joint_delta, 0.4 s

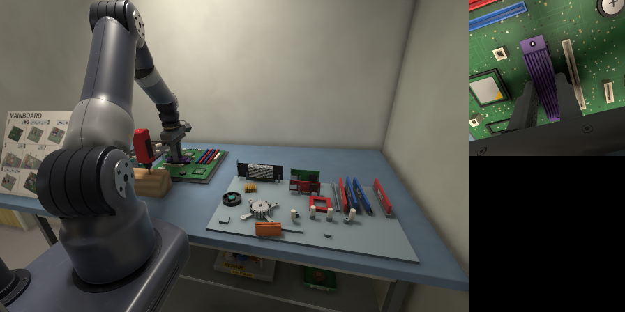R joints -17 51 76 0 53 106, 554 148 46, 0 0 -100, -100 -2 0, 23. Torso joints 539. Base. Camera -183 -334 424, 86 28 -42, 27 -96 -7

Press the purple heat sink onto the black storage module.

R499504497496502504515 B500500500
